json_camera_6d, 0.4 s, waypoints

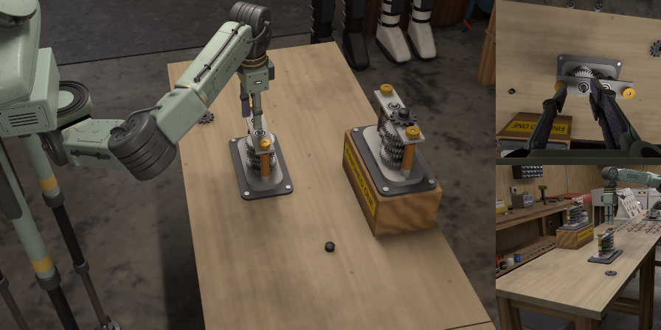R 15 -116 1389, 4 73 68, -27 -65 72, 40. Base. Camera 1054, -4 -74 -68
{"arm": {"position": [0.015, -0.116, 1.389], "rotation": [-0.962, 0.213, -0.168, -0.268, -0.645, 0.715], "gripper": 0.040}, "base": [0.000, 0.000, 0.000]}

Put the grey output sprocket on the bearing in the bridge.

{"arm": {"position": [-0.066, -0.183, 1.514], "rotation": [-0.747, 0.470, -0.470, -0.664, -0.485, 0.570], "gripper": 0.070}, "base": [0.000, 0.000, 0.000]}
